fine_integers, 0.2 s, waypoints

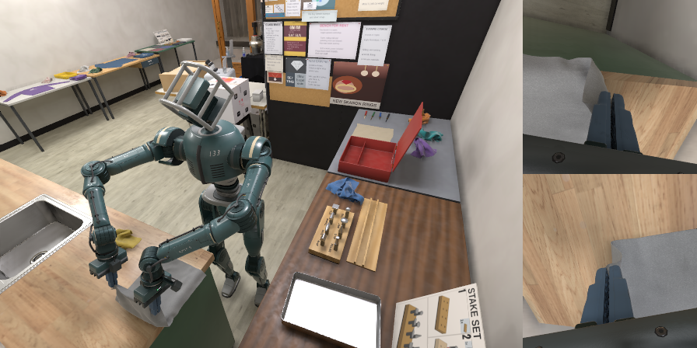R 582 -185 161, 31 -4 -95, -94 14 -31, 2. L 614 34 162, 31 -6 -95, 94 -14 32, 2. Base. Camera 844 551 1005, -74 -30 -61, -33 94 -7
58235,-18529,16086,-19072,22005,-3490,203,61370,3401,16177,21780,18788,2957,191,0,0,0

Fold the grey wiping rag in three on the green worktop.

57191,-18415,14958,-19572,22596,-2536,416,60360,3623,14967,22385,19316,2154,0,-4,3,1
